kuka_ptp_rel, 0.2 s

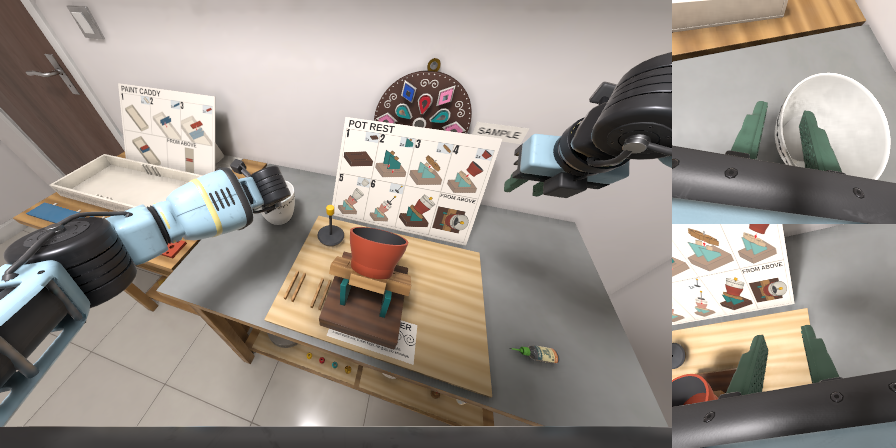R joints 121 64 -85 119 -111 88 69, 526 -331 1069, 51 -14 -85, -26 -97 1, 36. L joints 96 19 -87 64 -150 77 97, 717 225 865, 58 41 -71, 64 -77 8, 34. Torso joints 434. Base. Head 0 47. Camera 179 0 1344, 68 0 -73, 0 -100 0

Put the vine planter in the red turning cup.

R: PTP_REL {A1 -0.01, A2 -0.04, A3 -0.01, A4 -0.06, A5 -0.01, A6 -0.01, A7 -0.01}
L: PTP_REL {A1 -0.48, A2 -0.92, A3 -0.05, A4 -3.52, A5 -0.08, A6 -2.47, A7 -0.99}
